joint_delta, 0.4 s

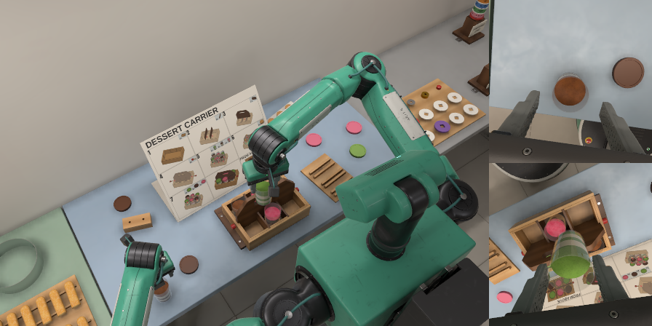R joints 108 7 -82 110 -77 97 -63, 401 77 268, 12 -3 -99, 22 98 -1, 53. L joints 109 96 -108 134 -95 86 -142, 386 441 117, 14 -1 -99, 0 -100 1, 74. Torso joints 564. Base. Camera -158 456 1280, 52 -30 -80, -53 -84 -3

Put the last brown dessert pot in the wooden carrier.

R442457449510417449421495 L499499499500496499502500 B500500500
